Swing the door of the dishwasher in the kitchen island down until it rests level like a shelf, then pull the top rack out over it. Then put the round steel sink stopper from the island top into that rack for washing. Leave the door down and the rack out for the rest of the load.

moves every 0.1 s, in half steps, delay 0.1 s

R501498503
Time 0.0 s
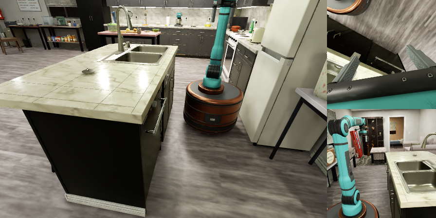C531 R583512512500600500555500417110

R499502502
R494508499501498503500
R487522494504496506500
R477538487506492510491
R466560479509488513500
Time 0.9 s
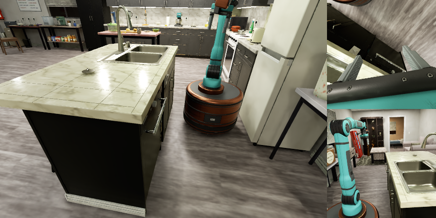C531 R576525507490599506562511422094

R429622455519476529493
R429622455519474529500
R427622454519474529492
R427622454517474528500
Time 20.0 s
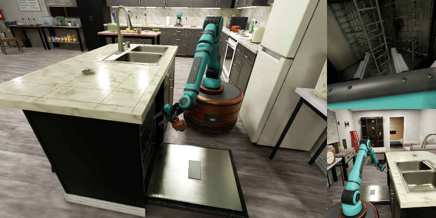C531 R490648456423562514561578489045

R429512515
R419516517
R421520517
R430524515
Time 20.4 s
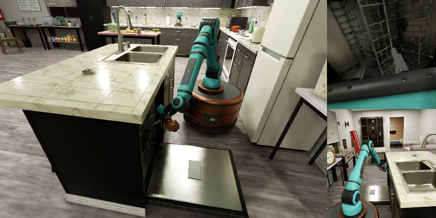C531 R479651458422562514561579489045

R443526513
R455524510
R467520509
R477514507
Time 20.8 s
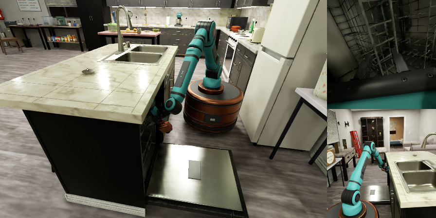C531 R470655459422562514561579489045

R488508503
hold
hold
R499496502500500500460
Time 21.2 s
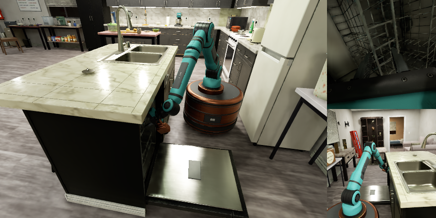C531 R467657460422562514561579489045

R499496502500500500460
R499496502500500500467
hold
R499500502
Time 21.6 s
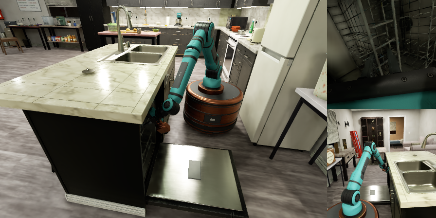C531 R467657460423562513561578490025

hold
hold
R506500501
R516500499
R538500494
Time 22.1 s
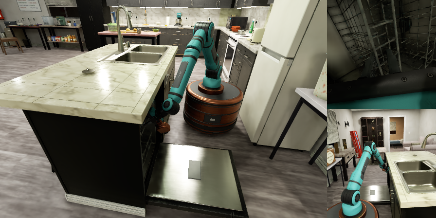C531 R468657460423563513562578489025

R564500491
R596500484
R621502478
R640502476
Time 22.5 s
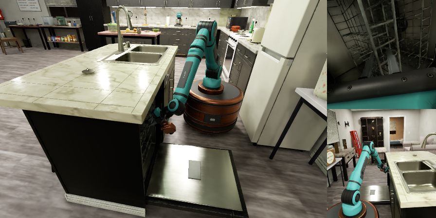C531 R478656458423563513562578489024

R647504475
R650504474
R650504474
R650504474
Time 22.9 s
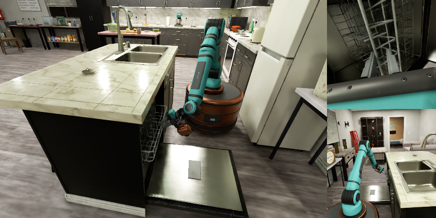C531 R501656454423562514561578489023

R650504474
R650504474
R650504474
R648506473
